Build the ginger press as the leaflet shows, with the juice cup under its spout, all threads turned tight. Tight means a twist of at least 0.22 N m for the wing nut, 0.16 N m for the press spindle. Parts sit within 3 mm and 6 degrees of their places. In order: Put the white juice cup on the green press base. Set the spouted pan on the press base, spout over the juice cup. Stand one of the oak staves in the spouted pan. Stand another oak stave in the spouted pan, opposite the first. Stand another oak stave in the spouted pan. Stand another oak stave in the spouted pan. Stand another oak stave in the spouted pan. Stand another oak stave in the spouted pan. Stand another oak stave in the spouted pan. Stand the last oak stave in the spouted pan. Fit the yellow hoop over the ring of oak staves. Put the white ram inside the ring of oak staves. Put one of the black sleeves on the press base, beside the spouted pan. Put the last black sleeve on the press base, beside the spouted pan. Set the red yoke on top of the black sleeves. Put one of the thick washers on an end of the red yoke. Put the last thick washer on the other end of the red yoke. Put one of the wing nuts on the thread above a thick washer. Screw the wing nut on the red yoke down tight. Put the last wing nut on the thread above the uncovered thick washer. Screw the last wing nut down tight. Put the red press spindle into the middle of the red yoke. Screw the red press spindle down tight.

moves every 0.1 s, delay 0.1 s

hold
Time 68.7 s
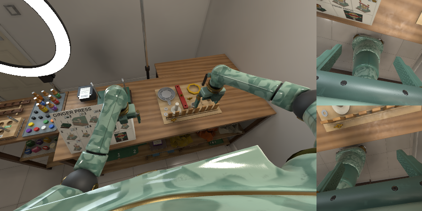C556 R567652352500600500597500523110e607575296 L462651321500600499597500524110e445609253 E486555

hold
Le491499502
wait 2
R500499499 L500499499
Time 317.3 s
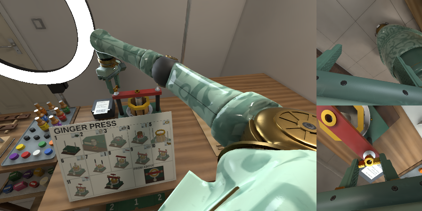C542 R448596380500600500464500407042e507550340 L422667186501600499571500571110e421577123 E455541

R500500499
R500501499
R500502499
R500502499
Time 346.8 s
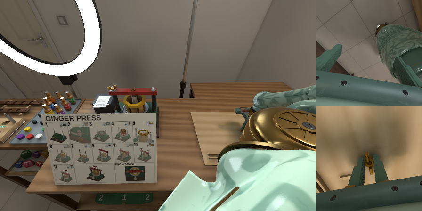C542 R619649359500600500500500600018e613546305 L422667186500600499571500571110e420576123 E455541

R463478509500488500500
R456475511500488500500e499493502
R452474511500488500500e498496504
R452474511500488501500
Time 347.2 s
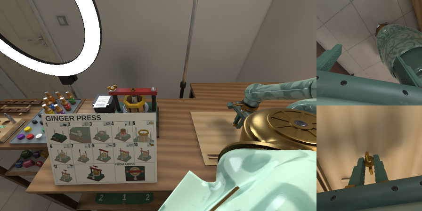C542 R604640362500600500484500599018e613542304 L422667186500600499571500571110e421576123 E455541

R452474512500487501500
R452474512499487500500
R452474511499487500500
R452475511500487500500
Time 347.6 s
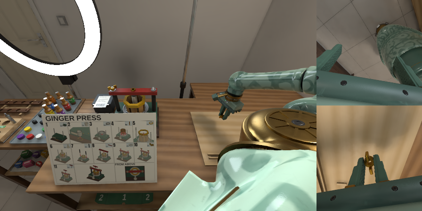C542 R583628368500600500465500594018e611540309 L422667186500600499571500571110e420576123 E455541

R452475511500487500500
R452474511500486501500
R452474511500486501500
R452475511500486500500
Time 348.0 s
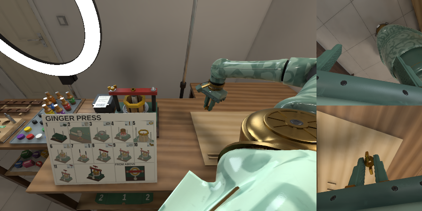C542 R562617372500600500446500584018e605541317 L422667186500600499571500571110e421576123 E455541

R452476511500485500500
R451476511500485500500
R451476511500486500500
R451477511500486500500
